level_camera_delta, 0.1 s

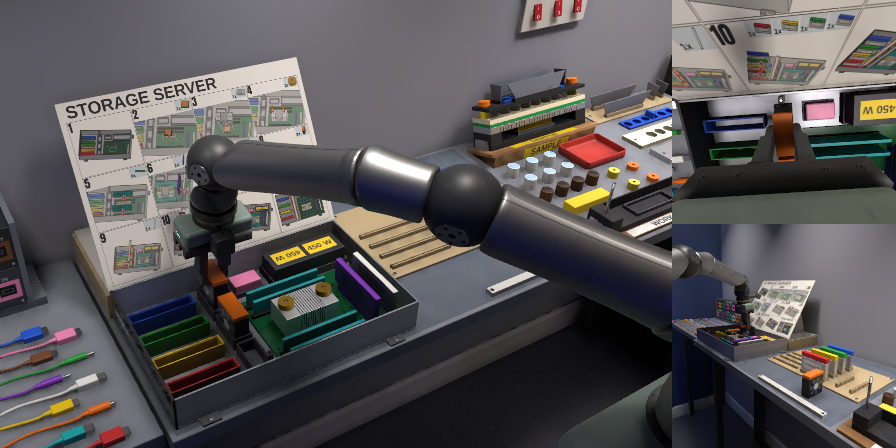R -165 755 928, -8 99 12, 84 0 54, 24. Camera 825, 2 57 82, 100 -4 0

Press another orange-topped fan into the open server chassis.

R500509500500500500476
